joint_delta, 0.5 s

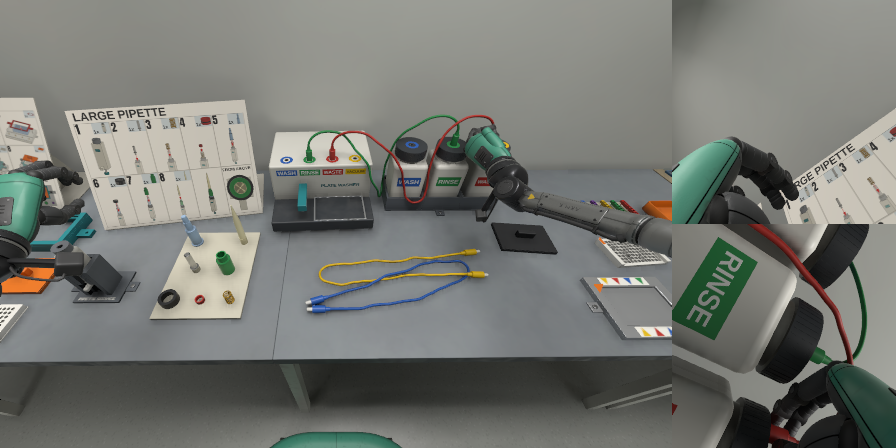R joints 72 47 -95 65 -57 -34 67, 737 -381 204, 79 -61 -6, 61 77 18, 5, tips 11 41 122, 24 61 127, 5 62 127, -10 43 56, -22 42 50. L joints 18 108 -54 125 -49 -57 146, 471 456 254, 81 17 -57, -55 -12 -82, 23, tips 15 -28 124, 24 -65 125, 7 -66 125, -10 -41 66, -22 -40 59. Torso joints 309. Base. Head 0 43. Camera 105 5 565, 69 0 -73, 0 -100 0

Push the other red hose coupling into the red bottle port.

R511507502525561514433511t504488502i500504498m501504498r500498506l501497507 L501501500500501501500501t500500500i500500500m500500500r500500500l500500499 B500500499
